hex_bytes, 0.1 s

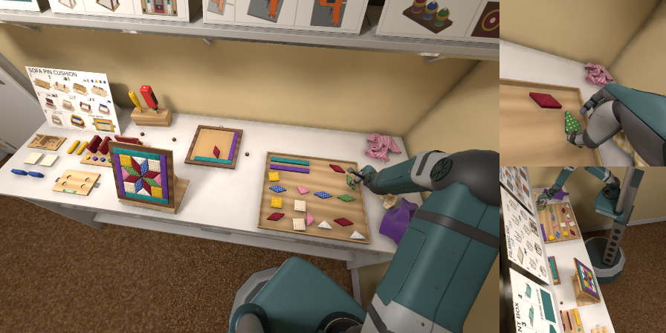R 465 776 420, -16 97 17, 72 0 70, 25, tips 15 19 124, 15 75 126, 6 43 74. Base. Head 46 58. Camera 821, 0 85 53, 100 0 0

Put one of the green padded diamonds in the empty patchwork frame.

7F38028187EC81D828BDB800800800800800800800800800800800800800800
